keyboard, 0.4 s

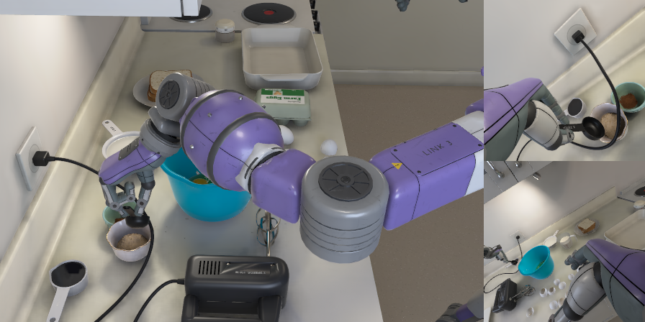R 361 375 974, -34 57 -75, -81 24 54, 96, tips 15 -12 123, 21 106 124, 4 106 125, -13 107 122. L -180 596 622, 1 99 -14, 100 0 8, 0, tips 15 -36 124, 16 -59 125, 6 -44 67, -10 -40 59. Camera 1659, 0 62 78, 100 0 0

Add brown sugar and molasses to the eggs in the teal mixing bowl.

L> a12 f7 w14 k16 q3 x1 middle 0 0 -4 ring 0 -1 -2
